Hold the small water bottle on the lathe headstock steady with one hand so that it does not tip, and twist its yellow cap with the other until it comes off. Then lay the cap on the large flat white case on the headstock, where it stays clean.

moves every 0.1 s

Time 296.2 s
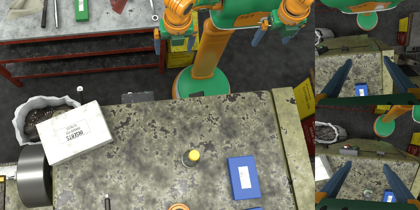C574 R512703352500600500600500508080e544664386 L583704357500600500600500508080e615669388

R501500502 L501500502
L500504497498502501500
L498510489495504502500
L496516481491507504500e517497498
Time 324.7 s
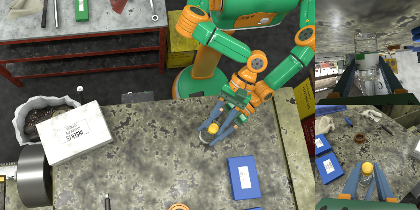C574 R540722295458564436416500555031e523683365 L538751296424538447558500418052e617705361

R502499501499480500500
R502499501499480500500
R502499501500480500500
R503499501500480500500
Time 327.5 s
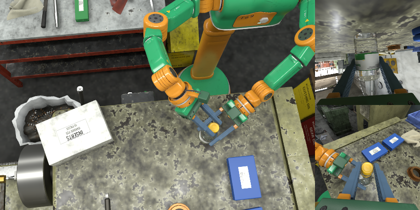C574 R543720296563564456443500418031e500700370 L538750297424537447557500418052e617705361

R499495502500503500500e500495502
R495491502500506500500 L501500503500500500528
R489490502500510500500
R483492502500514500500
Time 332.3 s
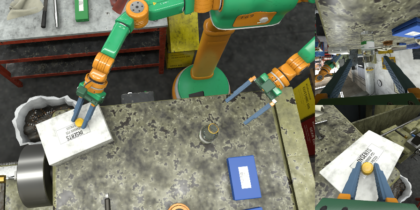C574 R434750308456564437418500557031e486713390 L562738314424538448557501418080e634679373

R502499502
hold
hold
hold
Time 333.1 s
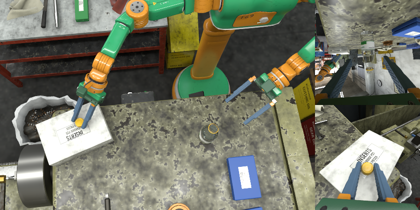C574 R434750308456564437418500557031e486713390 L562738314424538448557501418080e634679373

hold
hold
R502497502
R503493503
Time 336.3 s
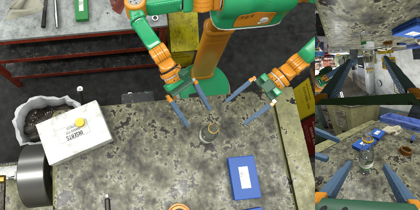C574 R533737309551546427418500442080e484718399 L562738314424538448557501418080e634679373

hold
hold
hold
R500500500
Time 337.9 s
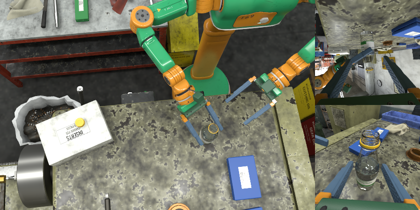C574 R545747294552546428418500442072e490711382 L562738314424538447557501418080e634679373

R507504494
hold
R502501500
hold
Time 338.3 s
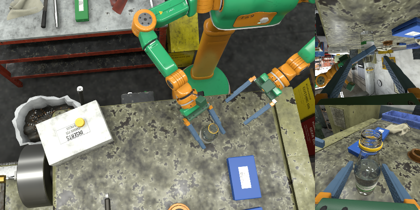C574 R546748292551546428418500442072e491710379 L562738314424538448557501418080e634679373

R502500502500500500495
hold
hold
R501499502499500500495
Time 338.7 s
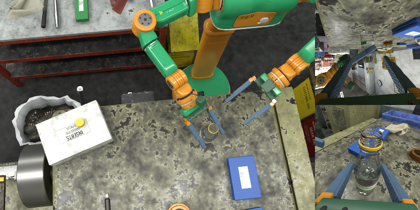C574 R546748292551546428418500442067e491710379 L562738314424538448557501418080e634679373

hold
R501499502500500500495
R502500502
R502500502500500500495
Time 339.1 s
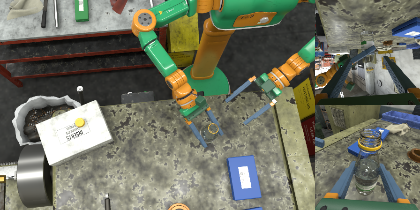C574 R546748292552546427418500442057e491710379 L562738314424538448557501418080e634679373

hold
R502500502500500500495
hold
hold
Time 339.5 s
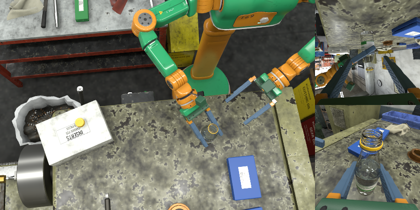C574 R546748292552546427418500442052e491710379 L562738314424538448557501418080e634679373

hold
hold
R501497502
R500495501
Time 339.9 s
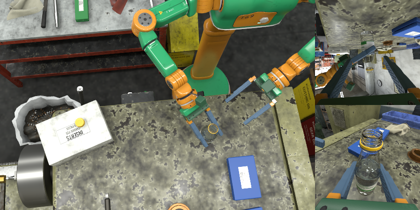C574 R546748292552546428418500442052e491710379 L562738314424538448557501418080e634679373

R496493495
R492493489
R486494482
R481496477
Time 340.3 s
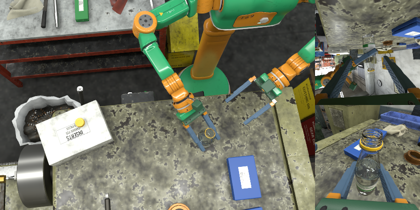C574 R542746287552546428419501442052e492711377 L562738314424538448557501418080e634679373

R479498475
R479499475
R481500478
R484501483
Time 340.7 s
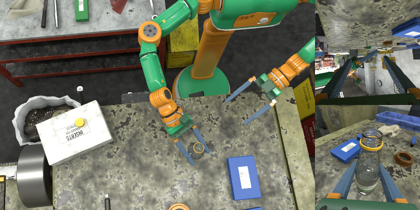C574 R534746278552546428419501441052e496715371 L562738314424538448557501418080e634679373

R489502488
R493503493
R497504497
R500503501
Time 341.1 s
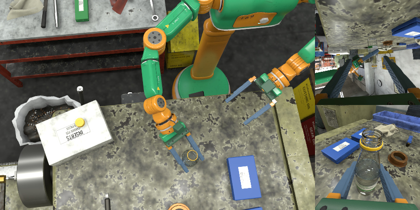C574 R529748272552546428419500442052e500717367 L562738314424538448557501418080e634679373

hold
R501500503
hold
hold
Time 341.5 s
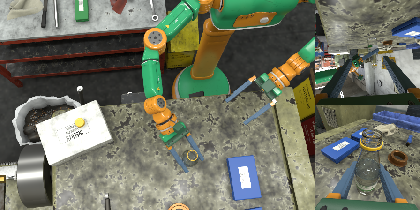C574 R529748272551546427418500442052e500717367 L562738314424538448557501418080e634679373

R501500502500500500528
hold
hold
hold
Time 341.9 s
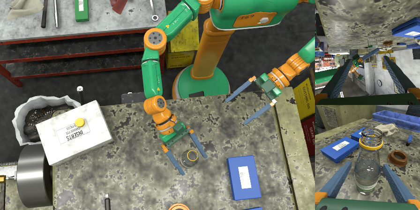C574 R529748272551546428418500442080e500717367 L562738314424538448557501418080e634679373

R501498503
R496494510
R490490517
R485485525
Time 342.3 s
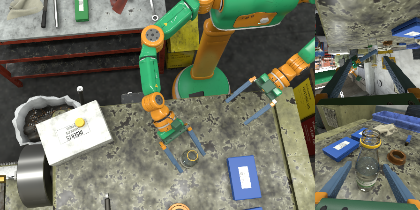C574 R527747275551546427418500442080e497716370 L562738314424538448557501418080e634679373

R481481530
R480479533
R480480532
R483483529
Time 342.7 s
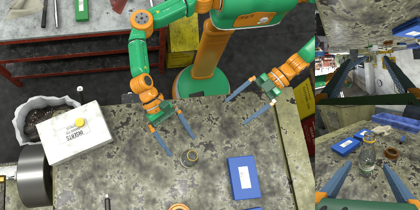C574 R519740286551546427418500443080e489714382 L562738314424538448557501418080e634679373

R486485524
R490488518
R493492513
R497496508
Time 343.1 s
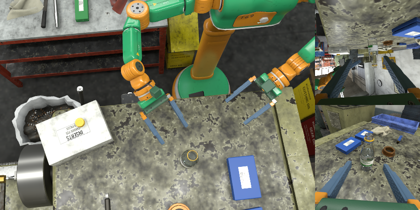C574 R513734295551546427418500443080e486714389 L562738314424538448557501418080e634680373

R500498504
hold
hold
hold
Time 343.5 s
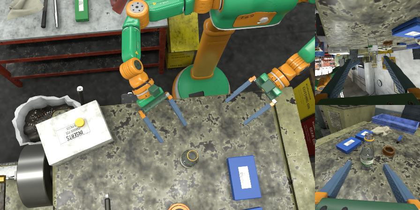C574 R512734296551546428418500442080e486714390 L562738314424538448557501418080e634679373

hold
hold
R502499502
hold
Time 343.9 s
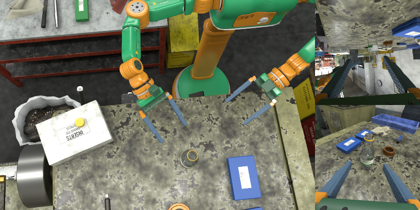C574 R512734296552546428418500442080e486714390 L562738314424538448557501418080e634679373

R501499502
hold
hold
hold
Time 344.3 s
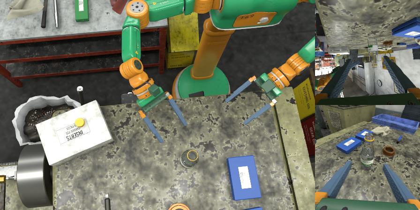C574 R512734296551546428418500442080e486714390 L562738314424538448557501418080e634679373

hold
hold
hold
hold
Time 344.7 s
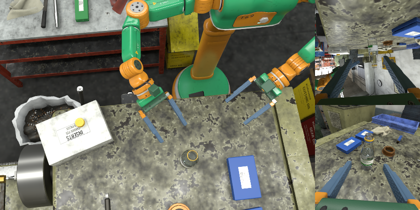C574 R512734296551546428418500442080e486714390 L562738314424538448557501418080e634679373

hold
hold
hold
hold
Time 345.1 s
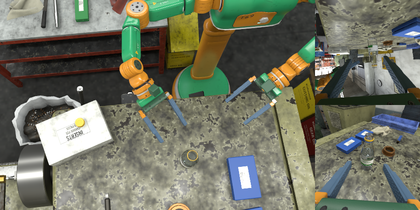C574 R512734296551546428418500442080e486714390 L562738314424538448557501418080e634679373

hold
hold
hold
hold
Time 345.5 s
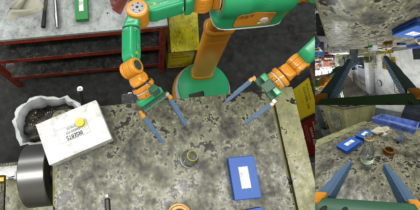C574 R512734296551546428418500442080e486714390 L562738314424538448557501418080e634679373

done
